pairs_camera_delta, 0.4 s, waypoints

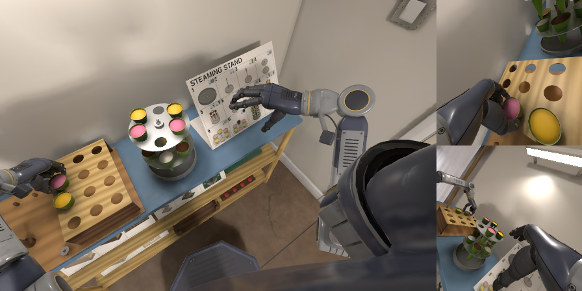R 86 -77 551, -55 30 78, -78 -52 -35, 96, tips 15 -12 123, 21 106 124, 4 106 125, -13 107 122, -28 104 102. L -519 115 652, 0 54 84, -13 83 -54, 30, tips 15 -15 125, 15 -77 125, 6 -43 74, -9 -40 66, -21 -39 60. Base. Camera 734, 0 -54 -84

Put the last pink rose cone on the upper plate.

R: position x=+0 y=+0 z=+0 | L: position x=+0 y=-8 z=-13 grip=-16 thumb thumb_x=+0 thumb_y=-4 thumb_z=-1 index index_x=+0 index_y=+7 index_z=-1 middle middle_x=+0 middle_y=+0 middle_z=-3 ring ring_x=+0 ring_y=+0 ring_z=-3 little little_x=+0 little_y=+0 little_z=-3 | base forward=+0 left=+0 turn_left=+0.0
